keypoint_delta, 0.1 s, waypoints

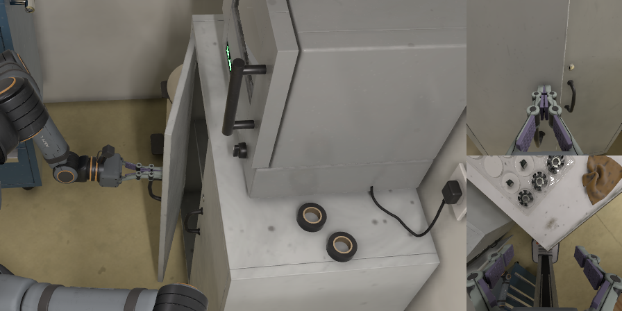R 22 1098 357, 0 100 0, -60 0 -80, 106. L -32 1574 1032, 100 8 5, 5 0 -100, 0. Camera 2231, 9 82 57, 99 -11 0

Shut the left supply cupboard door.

R499500500 L545499499500502493501502493
